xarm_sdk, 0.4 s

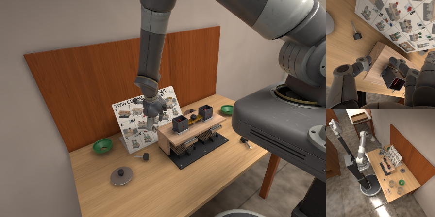R 537 198 210, 25 -20 -95, 49 -81 31, 47, tips 0 -36 176, 30 123 158, 0 34 178, -30 123 159. Base. Camera -93 524 678, 76 -44 -48, -54 -84 -8
arm.set_servo_cartesian([537.4, 197.8, 209.5, 162.0, -6.1, 33.0])
arm.set_gripper_position(264)
arm.move_thumb(0.0, -36.4, 175.7)
arm.move_index(30.3, 123.3, 158.3)
arm.move_middle(0.0, 34.2, 178.1)
arm.move_ring(-30.3, 122.5, 159.0)
base.move(0.0, 0.0, 0.0)

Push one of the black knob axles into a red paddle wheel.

arm.set_servo_cartesian([548.6, 270.6, 122.3, 158.8, -2.1, 44.5])
arm.set_gripper_position(265)
arm.move_thumb(0.0, -36.3, 175.5)
arm.move_index(30.3, 124.5, 157.4)
arm.move_middle(0.0, 34.6, 178.1)
arm.move_ring(-30.3, 125.6, 155.9)
base.move(-0.1, 0.0, 0.0)
